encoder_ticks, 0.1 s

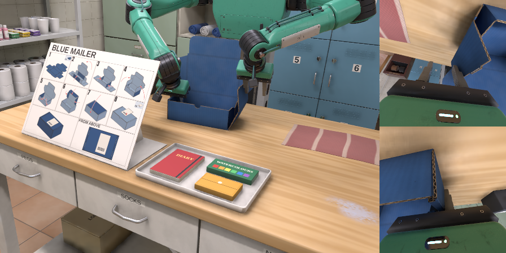R joints 78 19 -105 67 -68 94 43, 565 -116 32, -58 -3 -82, 5 -100 0, 9. L joints 90 29 -110 80 121 -93 -131, 550 168 127, -57 -2 -82, 5 -100 -1, 50. Torso joints 664. Base. Camera 1708 418 468, -85 -36 -39, -41 91 4
2941,2260,849,2805,1275,3113,2539,9,3077,2382,797,2963,3423,989,562,50,664,0,0,2048

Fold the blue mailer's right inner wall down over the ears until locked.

2935,2258,844,2799,1275,3106,2533,0,3079,2347,798,2946,3439,990,576,50,663,0,0,2048
